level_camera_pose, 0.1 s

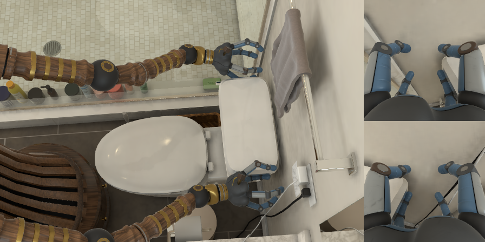R 258 1660 386, 97 17 19, 6 56 -82, 100, tips 0 -60 179, 60 0 179, 0 60 179, -62 -5 179. L 225 1661 889, 98 17 -6, 4 -56 -83, 100, tips 0 60 179, 59 0 179, 0 -59 179, -61 9 178. Camera 1985, -4 93 36, 100 5 0
R564915346597517519506556418100t500500500i500500500m500500500r500500500 L556915472598517494504444417100t500500500i500500500m500500500r500500500

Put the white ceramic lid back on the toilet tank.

R563913345597517519506557418100r498498500 L555913473598517494505443418099r496498501
